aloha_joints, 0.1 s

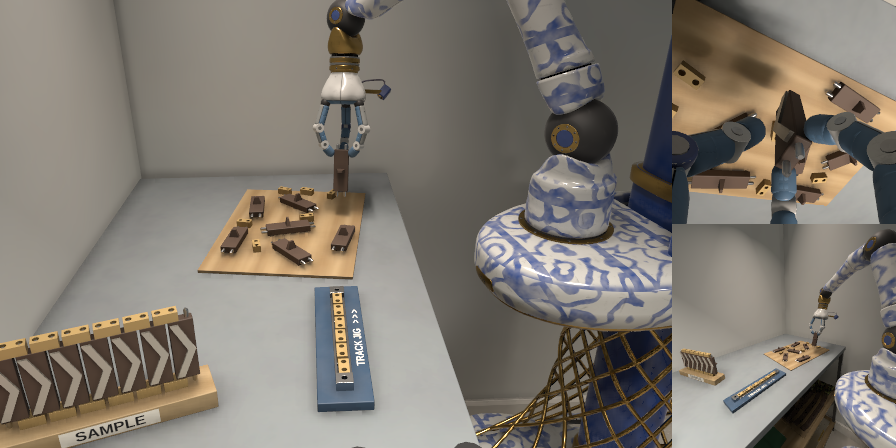R joints 61 24 17 99 8 64 -116, 398 -275 990, 10 25 -96, 36 89 26, 31, tips 0 -23 147, 21 12 147, -21 12 147. Torso joints 519. Base. Camera 678 843 1375, -21 -88 -43, -97 24 -1
[1.059, 0.422, 0.304, 1.724, 0.136, 1.122, -2.026, 0.22, 0.000, -0.023, 0.147, 0.021, 0.012, 0.147, -0.021, 0.012, 0.147, 0.519, 0.000, 0.000, 0.000]

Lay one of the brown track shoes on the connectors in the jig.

[1.059, 0.422, 0.304, 1.723, 0.136, 1.123, -2.026, 0.11, 0.000, -0.023, 0.147, 0.017, 0.012, 0.146, -0.017, 0.011, 0.146, 0.519, 0.000, 0.000, 0.000]
